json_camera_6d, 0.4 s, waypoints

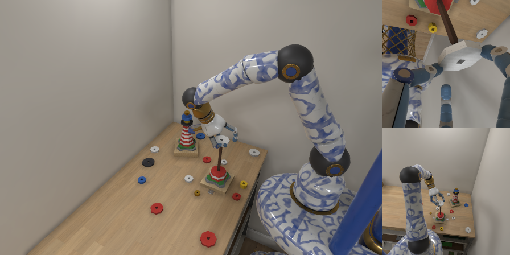R 136 55 994, 52 60 61, 48 -79 38, 58, tips 0 -14 145, 56 29 146, -29 17 147. Base. Camera 843, 2 -83 -56
{"arm": {"position": [0.136, 0.055, 0.994], "rotation": [-0.711, -0.093, 0.697, 0.477, -0.792, 0.381], "gripper": 0.058, "thumb": [0.000, -0.014, 0.145], "index": [0.056, 0.029, 0.146], "middle": [-0.029, 0.017, 0.147]}, "base": [0.000, 0.000, 0.000]}

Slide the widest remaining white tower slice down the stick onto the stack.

{"arm": {"position": [0.134, 0.127, 1.044], "rotation": [-0.712, -0.081, 0.697, 0.469, -0.794, 0.387], "gripper": 0.043, "thumb": [0.000, -0.011, 0.145], "index": [0.048, 0.024, 0.147], "middle": [-0.029, 0.017, 0.147]}, "base": [0.000, 0.000, 0.000]}
